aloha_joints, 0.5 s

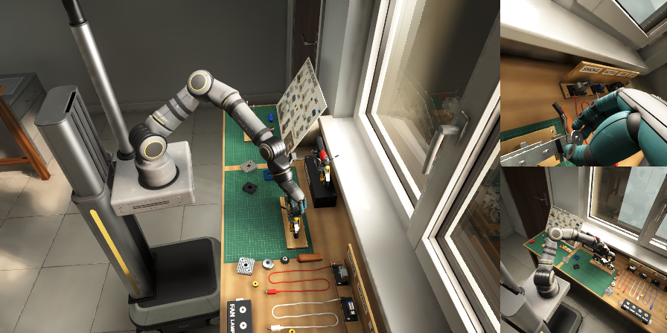R joints -24 54 -67 99 46 30 13, 499 -270 136, -1 0 -100, 41 -91 0, 16, tips 13 25 104, 20 54 105, 5 53 105. Torso joints 527. Base. Camera 264 -956 998, 10 72 -68, 98 -19 -5
[-0.412, 0.940, -1.163, 1.721, 0.797, 0.519, 0.219, 0.20, 0.013, 0.025, 0.104, 0.020, 0.054, 0.105, 0.005, 0.053, 0.105, 0.527, 0.000, 0.000, 0.000]

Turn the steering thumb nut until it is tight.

[-0.421, 0.954, -1.175, 1.717, 0.795, 0.531, 0.246, 0.00, 0.016, 0.051, 0.093, 0.018, 0.040, 0.101, 0.004, 0.038, 0.099, 0.527, 0.000, 0.000, 0.000]
